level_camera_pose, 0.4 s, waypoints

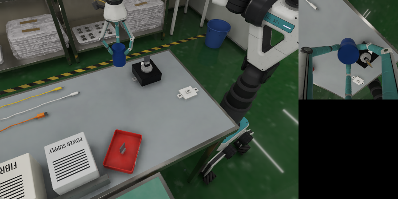R -103 532 693, 0 100 0, 80 0 60, 50, tips 0 -30 198, 26 16 199, -29 17 199. Base. Camera 729, 4 78 63, 100 -5 0
R474633423500600500580500560050t500500500i500500500m500500500 B500500500

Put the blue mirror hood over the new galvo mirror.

R496626432500600501538499592036t500536488i453473478m548471478
